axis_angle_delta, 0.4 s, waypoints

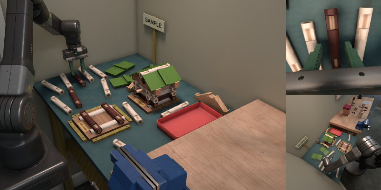R 476 375 59, 0 0 -100, -99 10 0, 43. Base. Camera -93 -884 743, 52 67 -52, 79 -62 -1

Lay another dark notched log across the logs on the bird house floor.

position: 0.0 0.0 -4.2
base: 0.0 0.0 0.0
